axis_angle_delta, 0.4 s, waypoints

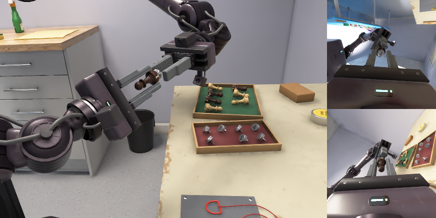R 445 285 193, -6 98 18, 46 19 -87, 26. L 442 319 197, 13 -98 -14, 99 12 4, 31. Camera 803 -10 350, -67 61 -43, 69 72 -5

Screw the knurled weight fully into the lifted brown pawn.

right position: 0.0 0.0 0.0; rotation: 0.12 -0.98 -0.14 54.0; gripper: 0.0
left position: 0.0 0.0 0.0; rotation: -0.13 0.98 0.13 53.7
